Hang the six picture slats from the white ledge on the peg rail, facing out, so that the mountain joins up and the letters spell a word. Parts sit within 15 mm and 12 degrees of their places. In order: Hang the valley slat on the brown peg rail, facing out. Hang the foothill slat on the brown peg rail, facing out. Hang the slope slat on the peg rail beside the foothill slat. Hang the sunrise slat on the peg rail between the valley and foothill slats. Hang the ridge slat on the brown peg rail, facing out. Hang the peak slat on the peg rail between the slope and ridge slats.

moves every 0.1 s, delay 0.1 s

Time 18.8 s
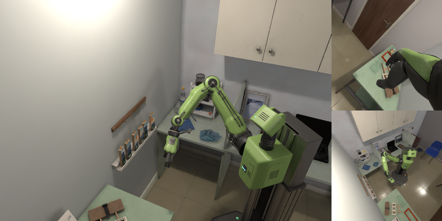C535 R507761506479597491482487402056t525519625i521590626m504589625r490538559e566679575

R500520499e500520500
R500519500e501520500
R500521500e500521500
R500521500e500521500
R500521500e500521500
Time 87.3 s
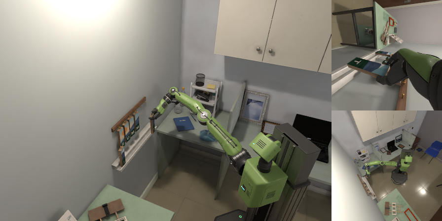C535 R480764623421560513490508401043t530528625i520583625m504588625r490538559e567748594

R515476500501493508500
R509485500500496505500
R503493499
hold
hold
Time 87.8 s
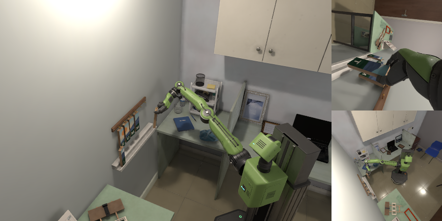C535 R487752622414550504501509400043t530528625i520583625m504588625r490538559e570746595

B501500499
B510500490
R500499500 B525499474
R499500501 B540498457
R499501501500500500500 B548498449
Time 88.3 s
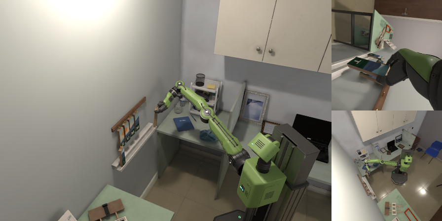C535 R487752626414550507497509400043t530528625i520583625m504588625r490538559e569746596

R500501501 B547498452
B539499460
B523499476
R501499499
R501498499
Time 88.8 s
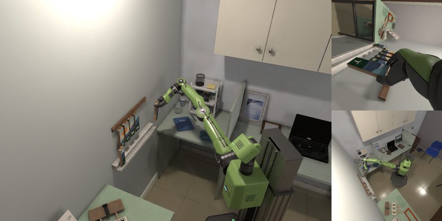C535 R488752643416550520482509402043t530528625i520583625m504588625r490538559e565746601

hold
hold
hold
hold
R501499499
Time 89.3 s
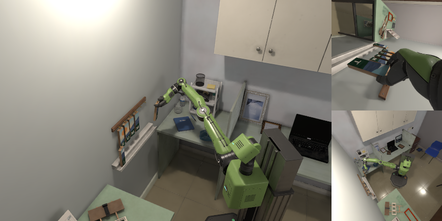C535 R488752643416550520482509402043t530528625i520583625m504588625r490538559e565746600

hold
hold
hold
R498499496500500498500
R495499491499500496500
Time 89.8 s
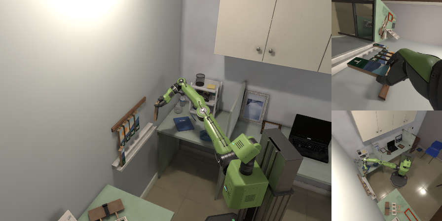C535 R488752642416550520482509402043t530528625i520583625m504588625r490538559e565745600

R490498486499501494500
R486498485499502493500
R482501492499506495500
R479505502500510498500
R476506509502511502500
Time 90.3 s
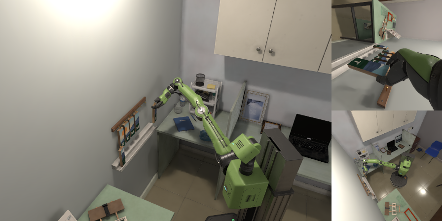C535 R482752637422558522479509403043t530528625i520583625m504588625r490538559e562743597

R475505511504510504500
R481503508504508504500
R487502505503505503500
R494500503
hold
